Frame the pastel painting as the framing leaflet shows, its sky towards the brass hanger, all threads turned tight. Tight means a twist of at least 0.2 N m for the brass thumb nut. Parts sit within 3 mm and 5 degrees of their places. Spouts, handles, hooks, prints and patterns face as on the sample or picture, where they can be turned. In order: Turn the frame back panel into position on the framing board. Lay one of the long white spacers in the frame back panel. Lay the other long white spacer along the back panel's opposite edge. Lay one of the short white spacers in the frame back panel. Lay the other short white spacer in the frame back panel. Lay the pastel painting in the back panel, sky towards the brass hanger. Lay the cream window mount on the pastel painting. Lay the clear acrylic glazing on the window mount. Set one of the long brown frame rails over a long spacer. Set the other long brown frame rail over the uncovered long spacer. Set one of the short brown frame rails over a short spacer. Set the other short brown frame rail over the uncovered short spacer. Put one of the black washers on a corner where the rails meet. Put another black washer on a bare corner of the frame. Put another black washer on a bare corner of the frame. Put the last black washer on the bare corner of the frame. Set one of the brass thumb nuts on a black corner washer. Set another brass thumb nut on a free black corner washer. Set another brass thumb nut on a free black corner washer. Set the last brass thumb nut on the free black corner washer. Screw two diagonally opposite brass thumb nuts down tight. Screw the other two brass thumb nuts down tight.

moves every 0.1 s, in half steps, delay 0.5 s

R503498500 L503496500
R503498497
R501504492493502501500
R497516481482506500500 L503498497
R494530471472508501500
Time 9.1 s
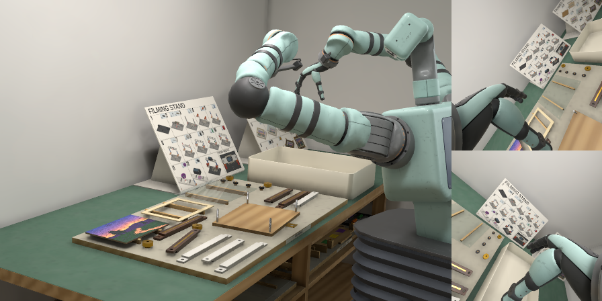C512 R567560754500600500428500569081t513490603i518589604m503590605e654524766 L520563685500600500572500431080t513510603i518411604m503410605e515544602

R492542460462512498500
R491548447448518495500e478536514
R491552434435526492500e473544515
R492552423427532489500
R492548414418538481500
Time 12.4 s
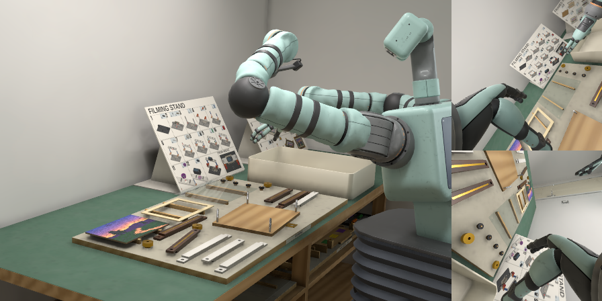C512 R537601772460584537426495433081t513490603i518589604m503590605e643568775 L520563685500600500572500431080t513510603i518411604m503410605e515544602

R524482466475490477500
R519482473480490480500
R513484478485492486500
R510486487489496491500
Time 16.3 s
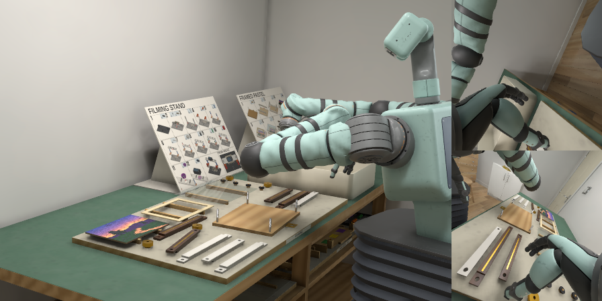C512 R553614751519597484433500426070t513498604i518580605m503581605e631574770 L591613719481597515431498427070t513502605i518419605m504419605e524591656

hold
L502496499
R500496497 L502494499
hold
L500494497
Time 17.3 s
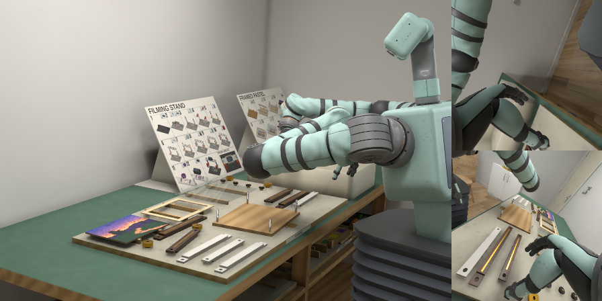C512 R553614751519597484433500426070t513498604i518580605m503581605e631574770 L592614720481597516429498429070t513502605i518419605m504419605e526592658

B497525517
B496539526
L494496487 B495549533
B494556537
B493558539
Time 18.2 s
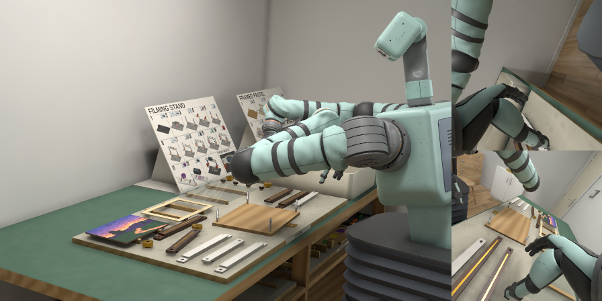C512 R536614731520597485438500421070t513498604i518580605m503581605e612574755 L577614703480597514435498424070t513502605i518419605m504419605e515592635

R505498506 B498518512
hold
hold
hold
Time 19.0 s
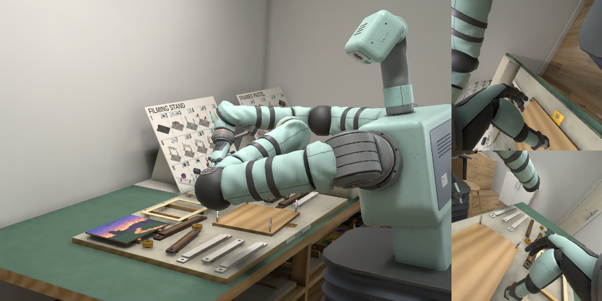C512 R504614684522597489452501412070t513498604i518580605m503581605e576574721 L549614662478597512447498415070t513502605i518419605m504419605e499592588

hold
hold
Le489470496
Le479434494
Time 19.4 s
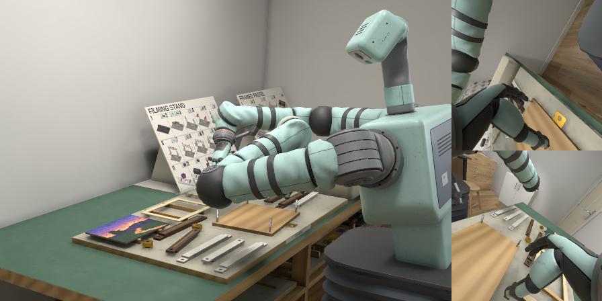C512 R504614685522597488452500413070t513498604i518580605m503581605e576574721 L550614664478597511447498415070t513502605i518419605m504419605e499592588

Le479420494
Le483418496
Le490430498
hold
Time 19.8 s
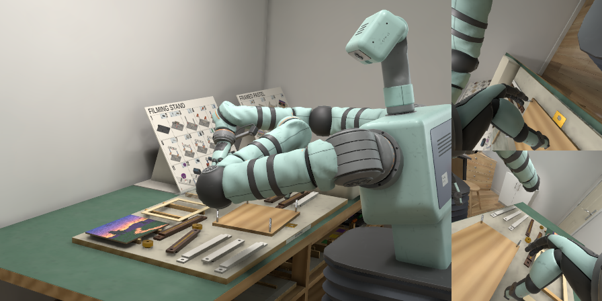C512 R504614685522597488451500413070t513498604i518580605m503581605e576574721 L550614664478597511447498415070t513502605i518419605m504419605e499592588

hold
hold
R503530497 L500532497
R503562497 L500566497
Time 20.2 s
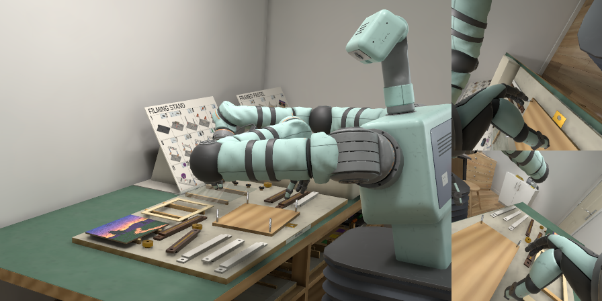C512 R504614685522597488451500413070t513498604i518580605m503581605e576574721 L550614663478597511447498415070t513502605i518419605m504419605e495575588

R500566497 L500568497
R500550497 L500552497
R503526497 L502528496
hold
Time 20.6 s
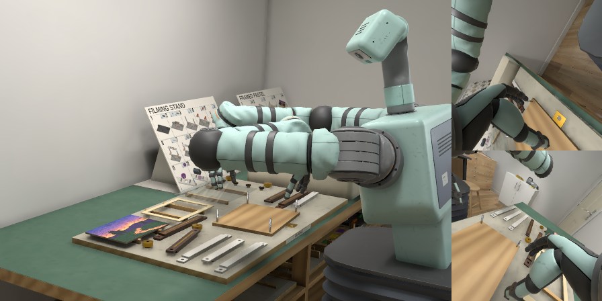C512 R504614685522597488451500413070t513498604i518580605m503581605e576574721 L550614664478597511447498415070t513502605i518419605m504419605e495571588

hold
hold
R502498499
hold
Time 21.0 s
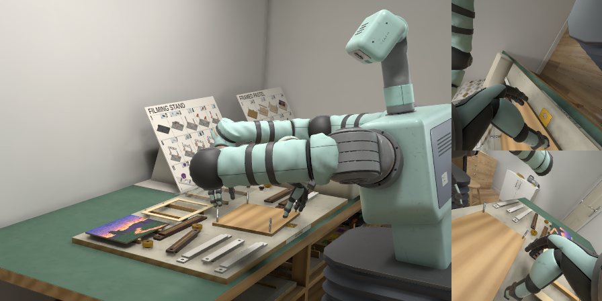C512 R504628685522597488452500413070t513498604i518580605m503581605e576581720 L549628663478597511447498415070t513502605i518419605m504419605e496582586

hold
hold
Rm500487500
Rm500485501
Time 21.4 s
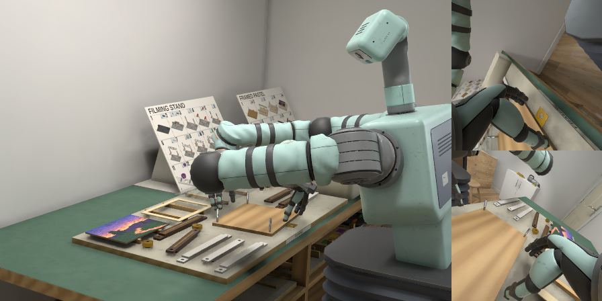C512 R504629684522597488451500413070t513498604i518580605m503581605e576582720 L549629663478597511447498415070t513502605i518419605m504419605e496583586

Rm499484500
Rm500482495
Rm501482494
Rm501483493
Rm501484491
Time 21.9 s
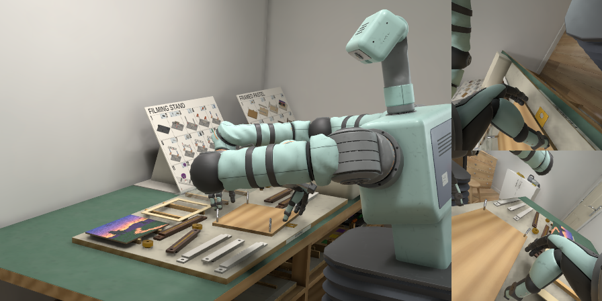C512 R504629684522597488451500413069t513498604i518580605m503578605e576582720 L549629663478597511447498415070t513502605i518419605m504419605e496583586

Rm500485490
Rm500486489
Rm500488488
Rm501492489
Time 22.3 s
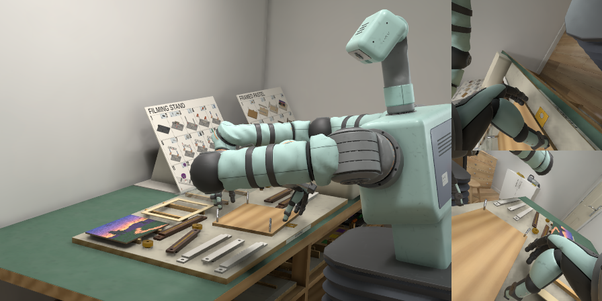C512 R504629684522597488451500413057t513498604i518580605m503555602e576582720 L549629663478597511447498415070t513502605i518419605m504419605e496583586

Rm501496491
Li500506500
Li500520500
Li502513502
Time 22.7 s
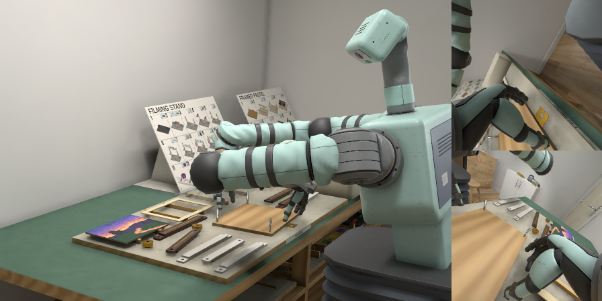C512 R504629684522597488451500413048t513498604i518580605m504536591e576582720 L549629663478597511447498415070t513502605i518419605m504419605e496583586

Li501519498
Li500519496
Li499519495
Li499518493
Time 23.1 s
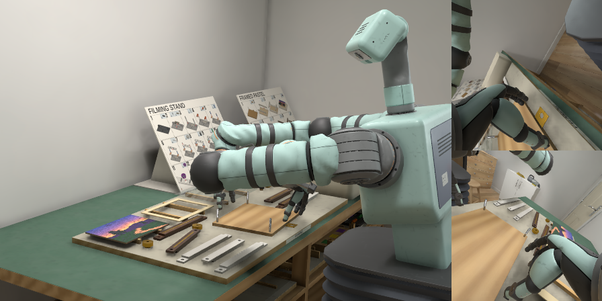C512 R504629684522597488451500413044t513497604i518580605m505529579e576582720 L549629663478597511447498415070t513502605i518420605m504419605e496583586

Li499517491
Li498516490
Li499512491
Li500507492
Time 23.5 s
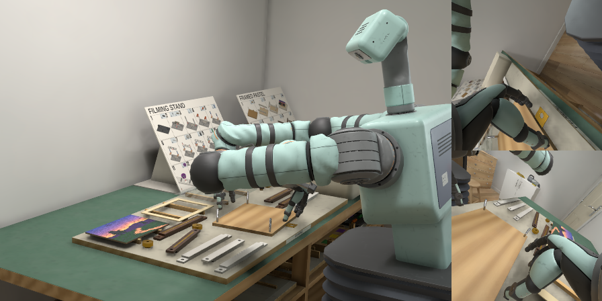C512 R504629684522597488451500413044t513497604i518580605m505529579e576582720 L549629663478597511447498415058t513502605i519444604m504419605e496583586

Li499504494
Li500502495
R502498499 L502500499i500502495
R502506499 L502508499i500501495
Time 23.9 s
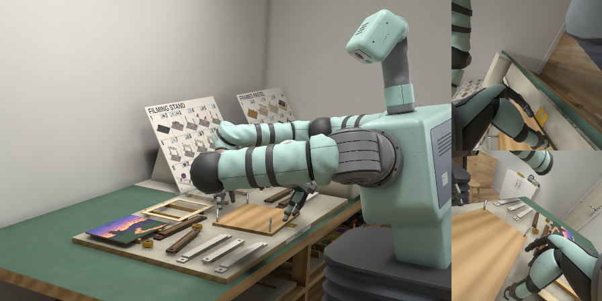C512 R504629684522597488451500413044t513497604i518580605m505529579e576582720 L549629663478597511447498415047t513502605i517465595m504419605e496583586

R503516500 L500516500i500501495
R504520499 L500520500i500500495
R503520497 L502520499i500500495
R507514496 L496514501500502500500i500500495
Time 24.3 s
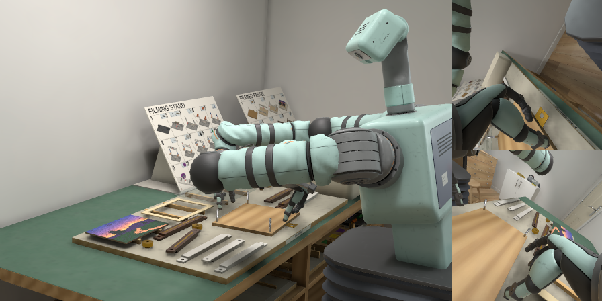C512 R504629684522597488451500413044t513497604i518580605m505529579e576582720 L549629663478597511447498415043t513502605i516473586m504419605e496583586

R513504494503502500500 L490506503i500500496
R513500494 L490500503500502500500
R512498492500502500500i500501500 L491498502t497500499
R512498492t504500501i502501500 L490500503500502503500t493501499
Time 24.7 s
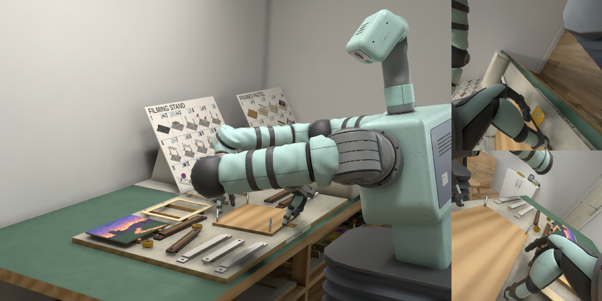C512 R505632685522597488452500413044t513497604i518580605m505529579e576584719 L549633663478597511447498415043t513502605i516474579m504419605e496586585

R512500492t509500501i505501500 L490500503t488501498m497501500
R510500494t515500501i508500500 L490500503t482501498m494502501
R509500495499500498500i510500500 Lt477501497m492503501
Rt517501500i510499501 Lt473501496m491504501
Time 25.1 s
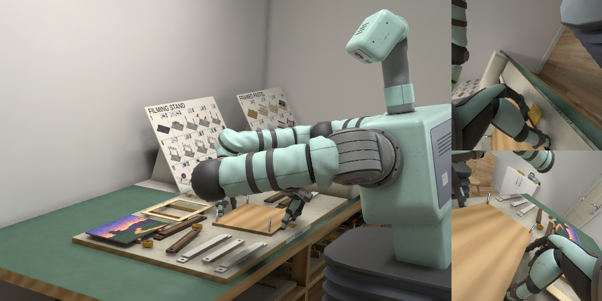C512 R506635684522597489451501413044t510498604i517580605m505529579e578585720 L548635664479597511446498416043t516502605i516474574m504419605e497587585

Lt474502496m491505501
hold
R511500491499498498500
hold
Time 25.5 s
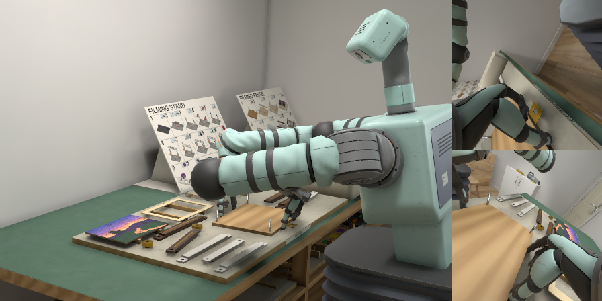C512 R507634684521597489450501414044t507498604i515581605m505529579e579585721 L547635664479597511445498416043t519502604i516474574m506418605e496586585

hold
R513488491499500498500 L485486505501502504500
R515478493499502498500 L486476502501504504500
R517474496499510498500 L483470496501512504500
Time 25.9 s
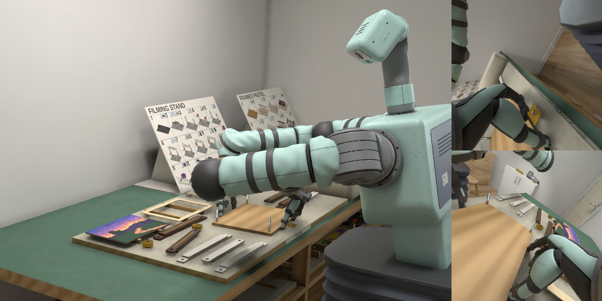C512 R507634684521597489449501414043t508499604i516582605m505529579e579585721 L548635664480597511445498416043t515503604i516474574m502419606e496587584

R521474500499518498500 L481468490501520504500
R524482503499520498500 L478476487501522504500
R524490503497522497500e528488523 L477488488501524504500
R523498502497522497500 L477494491501524504500
R523500499499520498500 L477496491501522504500
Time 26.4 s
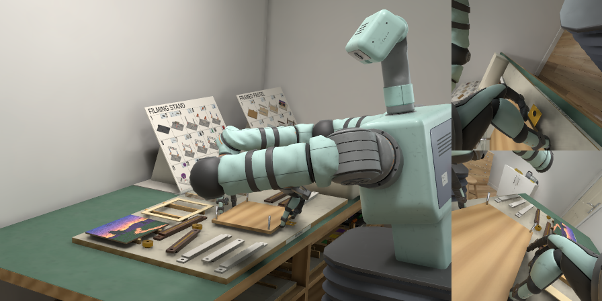C512 R507632684521597489448501415043t507500604i516583605m505529579e579584722 L548633664480597512444498417043t515503604i516474574m502420606e496585584

R524500498500520497500 L478496493503522503500
R526500496497520497500 L478494493503522503500
R525498495497520497500 L478494493503522503500
R523498493497520497500 L479496494503522503500
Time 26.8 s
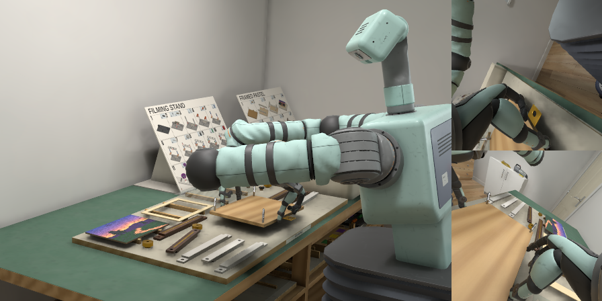C512 R509628687518597485435501424043t507500604i516583605m505529579e585581727 L546629660482597515431498427043t514503604i516474574m501420606e494580580

R523500493499520498500 L478496495503522503500
R525500492499520498500 L478496495501524504500
R528500492496520498500 L478496495503526503500
R528500492496522498500 L476494497503526503500
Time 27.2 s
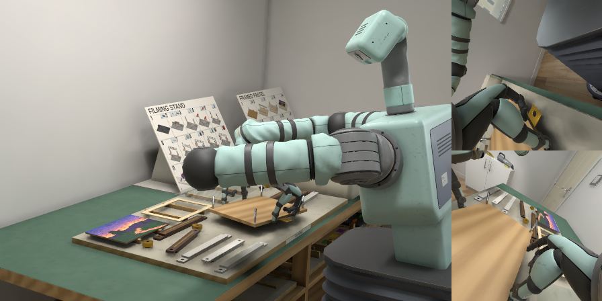C512 R512628690516597483423501437043t507500604i516583605m505529579e592579731 L544629657485597517420498440043t514503604i516474574m502420606e492578575

R526500491497524497500 L476494497503526503500
R528498489499524498500t510496500i503496500 L477496498503526503500
R528498487499522498500t516494500i504496500 L479496500503526503500
R525498486496522498500t519493499i506495500 L477494501504526502500
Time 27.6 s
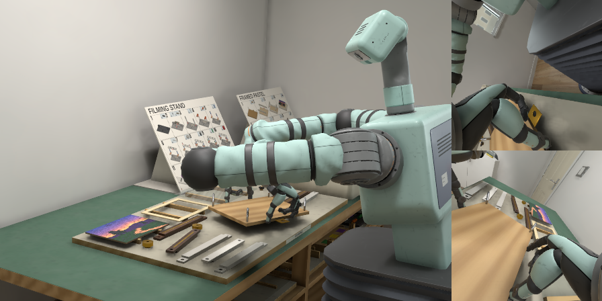C512 R515628691513597481413501451043t507500604i516583605m505529579e598577735 L541629654488597520411498454043t515503604i516474574m501420606e492578572

R522498486496520498500t521494499i509494500 L480494501503524500500
R524498485497520497500t522496499i509495501 L481494503501522502500
R523498483499520498500t524499499 L483494504503520503500
R521498482497518500500 L484494506503520503500
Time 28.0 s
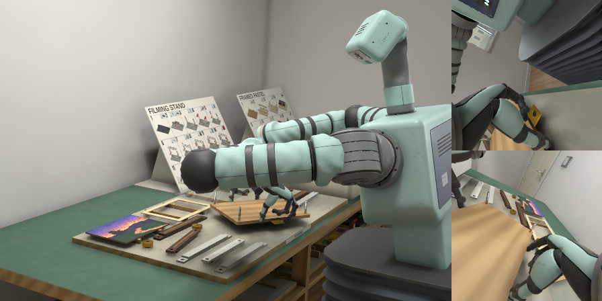C512 R519628693509597478405501468043t507500604i516583605m505529579e605574737 L538629651492597522404498472043t514503604i516474574m501420606e492579570

R521498482496518498500 L482494507503520503500
R520498480496518498500 L482494507504520502500
R520498477496520498500 L484494509504520502500
R520498477496520498500 L487494509503520503500
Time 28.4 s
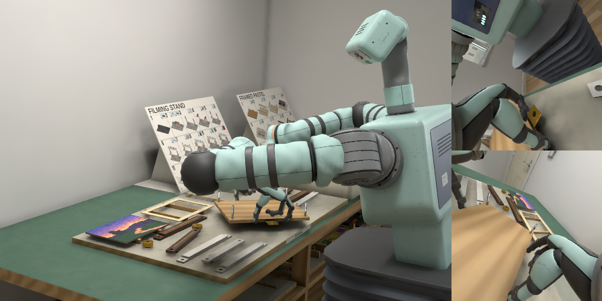C512 R523628694505597477401502485046t507496604i515580604m505529579e610572739 L534629649497597523401499490043t513503604i516474574m501420606e492579570

R520498477496520498500 L487494509503522503500
R520498477496520498500 L488494510504522502500
R519500476496520498500 L488498510504522502500
R518506474496518498500 L488502510504520502500
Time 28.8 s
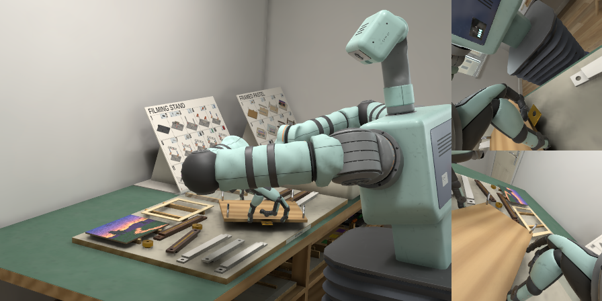C512 R527628694501597477400501500046t508496603i515579605m505529579e614571740 L531629648500597523400499505043t513503604i516474574m502419606e492580571

R515520477496516498500 L492516512504518502500
R510530478496512498500 L496526514503514500500
R505522478 L500520513
R500510479497500500500 L503508510
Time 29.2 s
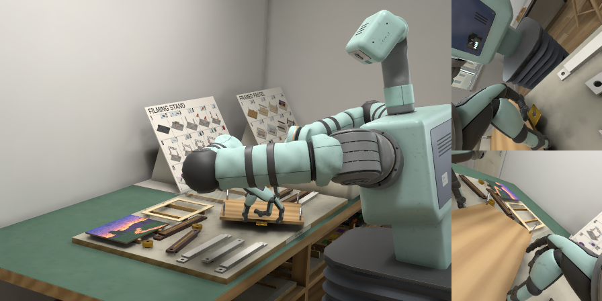C512 R531628694497597477401501516046t508495603i516579605m505529579e617571740 L527629648504597523402499521043t514503604i516474574m502420606e492579574

R500504479 L506500510
R500502479 L506498510
hold
hold
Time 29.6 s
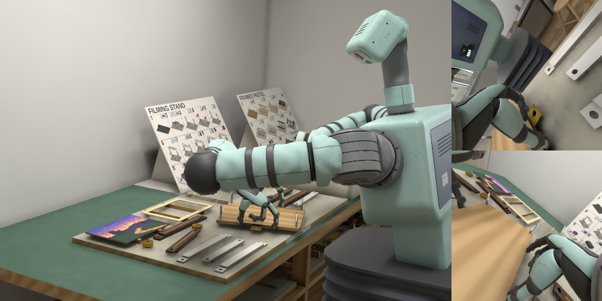C512 R534633693494597477404501529046t509495603i516579605m505529579e618575740 L524633648507597522406499533043t514503604i516474574m502419606e493582577

hold
hold
hold
R501488492 L503486497
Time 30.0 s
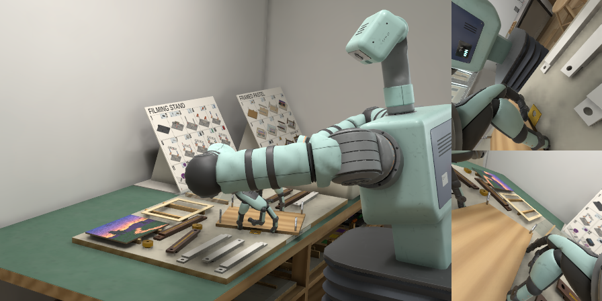C512 R534635693494597477404501529046t509495603i516579605m505529579e618576740 L524635648507597522406499534043t513503604i516474574m502419606e494583577

R504472502 L501470489
R500436500497494500500t501504501i501503500 L505436493503496503500
R491410492499486498500t496508502i498505500 L515408503503488503500t488493499m508496499e492442497
R476422481499470498500t491512502i496505500 L532422512501470502500t491489499m509493497e493452495
R461452476498452501500t494508501i499505500 L544454520500452500500t491487500m509494498e496476493
R453478472498442501500t499500500i506501501 L548478525502446499500t488491498m502499500e498490494
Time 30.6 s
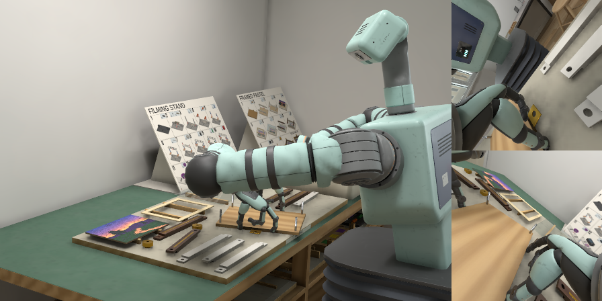C512 R534634694494597477404501529046t512495604i517579605m505529579e618575740 L524634647507597523406499534044t511503604i516474574m501420606e493582576

R462490474498450501500t503495499i510495502 L541488523503456500500t483500497m498502501
R485494479 Lt475512494
R508496501500508500500t502496499 L496498495500508500500t470520492
R514498501 Lt469520491m499501500
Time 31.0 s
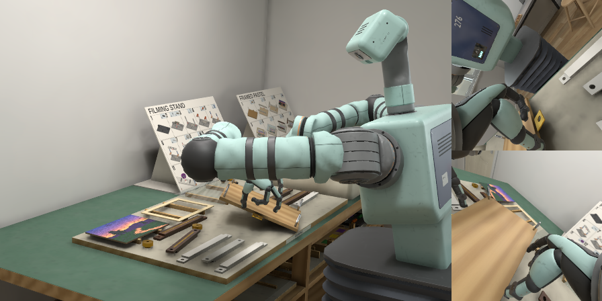C512 R532620694498597476402502518043t512500605i513583605m505529578e618566740 L527620647502597524402497521040t507499604i516474574m504419605e491573573

L497496500t471518489
Lt473513488
Lt474506490
Lt476495493
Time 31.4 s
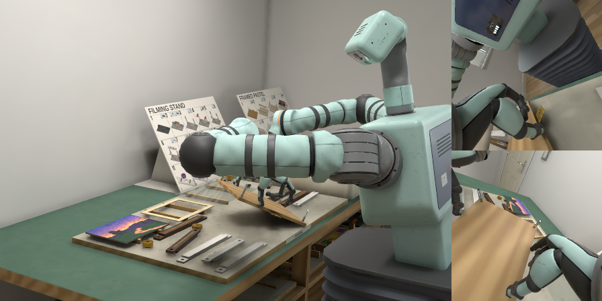C512 R524617691505597476401502489047t512500605i509590602m505529579e611566739 L534617650495597523401497490028t516487605i516474574m505418605e491570572

Lt477490495
R498498483498488501500 L507496508501502502500
R488498476498472501500 L517496514501488502500
R477496470498456501500 L528496521503472500500
